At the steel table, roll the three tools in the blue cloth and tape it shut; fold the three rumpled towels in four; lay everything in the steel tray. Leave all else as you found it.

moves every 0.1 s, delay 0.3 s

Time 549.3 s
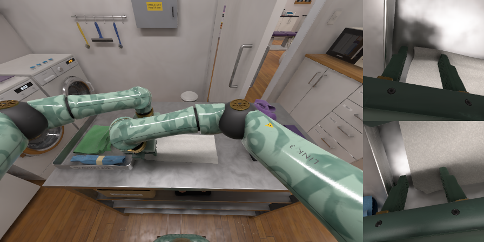C545 R466618318504596526600495500052e534550301 L465617343505600498600495500051e408549299 E500545

R500502500 L500502500
R500503500 L501503499
R501502500 L501503499
R501503500
hold
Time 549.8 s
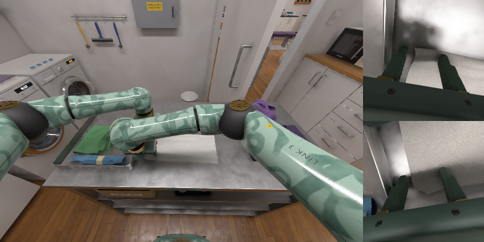C545 R466618318504596526600495500052e534550301 L465618343504600498600496500051e408550299 E500545

hold
R501503500500500499495 L501503499500500499496
R502503500 L502503499
R503503500499500499491 L504503499499500499494
R504503500 L505503499
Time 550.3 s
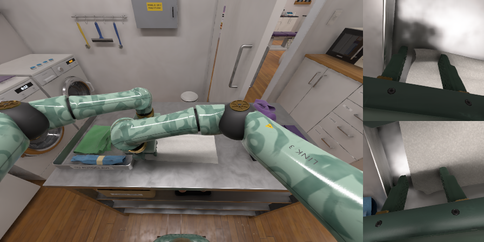C545 R466618319504596527600496500052e535551302 L465618343504600499600496500052e409550299 E500545

R505503501500500500495 L506503499499500499495
R505503501 L506503499
R504502500500500500497 L505503499500500499495
R503503500 L504502500
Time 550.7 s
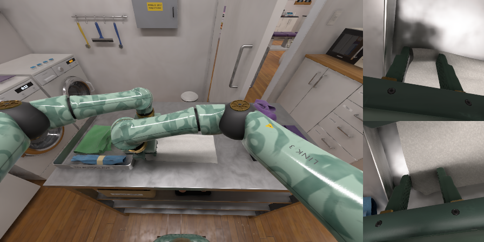C545 R466618318504596526600495500044e535551302 L466618343503600499600497500044e409550299 E500545

R503503500500500500496 L504503500500501499495
R504503500 L504503500
R503503500499500500496 L504503500500500500496
R503503500 L504503500
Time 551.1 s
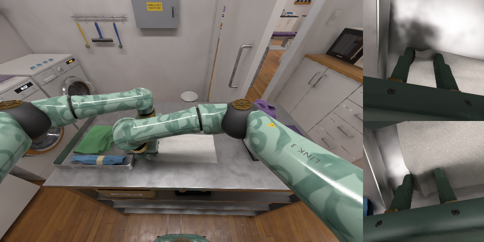C545 R467618319504596527600495500035e536550302 L467618343504600499600496501035e410550300 E500545

R503503500500500500496 L503503500499500500496
R503503500 L502503499
R503503501500501500496 L502503499500500500496
R503503500
